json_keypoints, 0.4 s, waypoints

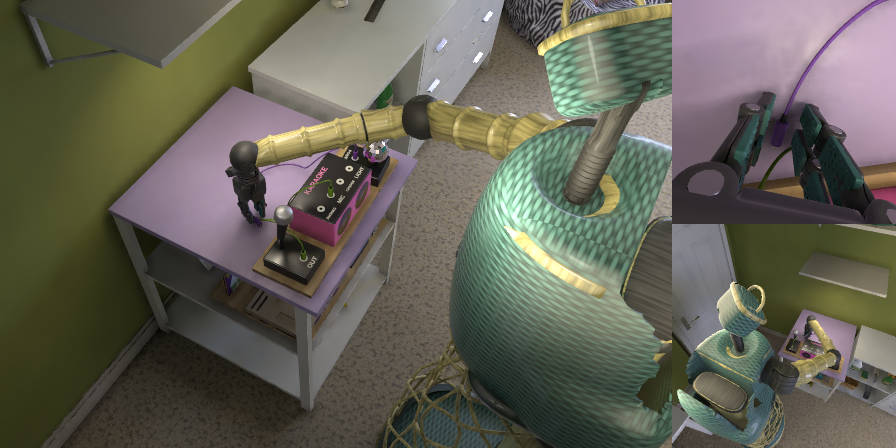R 849 -131 36, 0 0 -100, -41 -91 0, 30. Base. Camera 51 759 1496, 31 -53 -79, -85 -52 2
{"arm": {"points": [849.6, -131.4, 155.7, 859.7, -108.3, 35.8, 839.1, -153.6, 35.6]}, "base": [0.0, 0.0, 0.000]}

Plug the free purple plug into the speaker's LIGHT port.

{"arm": {"points": [842.6, -128.3, 135.1, 853.0, -105.4, 15.2, 832.4, -150.6, 15.0]}, "base": [-0.1, 0.0, 0.000]}
